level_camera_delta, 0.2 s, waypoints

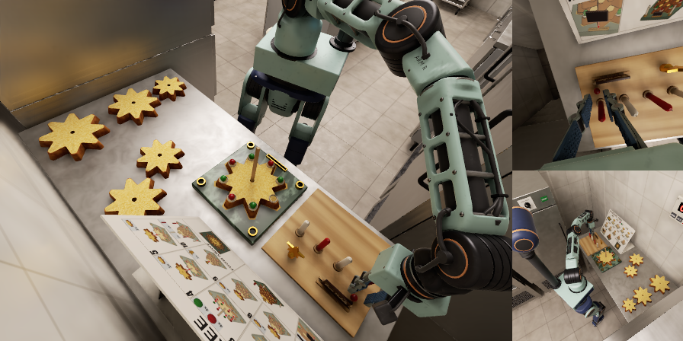R 294 547 70, 0 100 0, -78 0 63, 28. Base. Camera 608, 9 82 56, 99 -11 0

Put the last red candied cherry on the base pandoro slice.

R500514500 B500500500
